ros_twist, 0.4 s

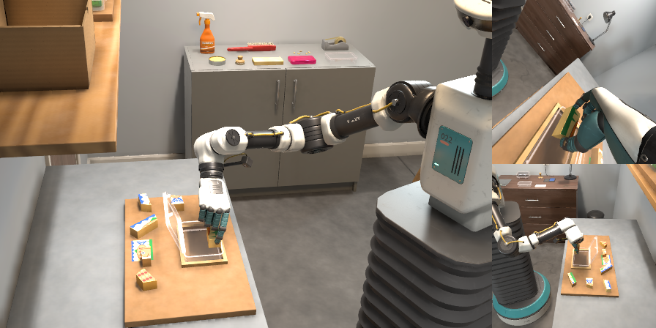R 443 -381 84, 22 5 -97, 24 96 11, 42, tips 15 6 125, 15 82 126, 6 44 67, -10 42 59, -22 40 53. Base. Camera 1057 676 952, -49 -73 -48, -84 54 4

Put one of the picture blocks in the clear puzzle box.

twist: {linear: {x: 0.004, y: 0.007, z: -0.031}, angular: {x: 0.03, y: 0.01, z: 0.02}}
gripper: {position: 0.027}
thumb: {thumb_x: 0.000, thumb_y: 0.000, thumb_z: 0.000}
index: {index_x: 0.000, index_y: 0.000, index_z: 0.000}
middle: {middle_x: 0.000, middle_y: 0.000, middle_z: 0.000}
ring: {ring_x: 0.000, ring_y: 0.000, ring_z: 0.000}
little: {little_x: 0.000, little_y: 0.000, little_z: 0.000}
cmd_vel: {linear: {x: 0.000, y: 0.000}, angular: {z: 0.000}}
